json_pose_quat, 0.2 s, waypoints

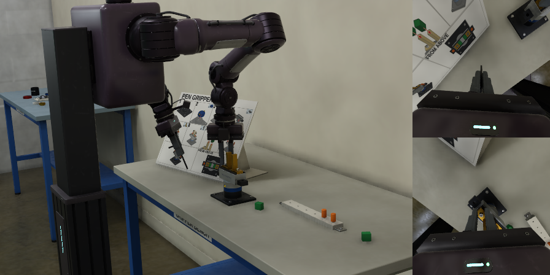R 381 17 114, 0 0 -100, 79 -61 0, 16. L 321 235 110, 25 -23 -94, -65 -76 1, 5. Base. Camera -551 -1636 621, 45 86 -22, 88 -47 -5
{"right": {"position": [0.381, 0.017, 0.114], "rotation": [0.001, -0.897, -0.443, 0.002], "gripper": 0.016}, "left": {"position": [0.321, 0.235, 0.110], "rotation": [0.065, 0.923, -0.342, 0.162], "gripper": 0.005}, "base": [0.000, 0.000, 0.000]}

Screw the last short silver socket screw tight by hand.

{"right": {"position": [0.380, 0.018, 0.113], "rotation": [0.001, -0.868, -0.497, 0.003], "gripper": 0.024}, "left": {"rotation": [0.065, 0.923, -0.343, 0.162], "gripper": 0.000}}
